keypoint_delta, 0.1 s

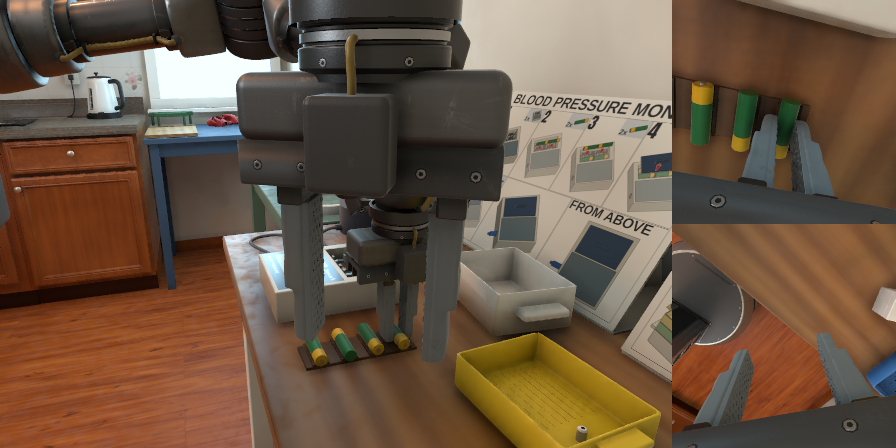R 16 122 211, 0 100 0, 95 0 -31, 54. L 68 290 485, -1 100 0, 95 0 30, 13. Camera 310, 0 32 95, 100 1 0

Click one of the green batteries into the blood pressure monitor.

L499489505487500495512500503
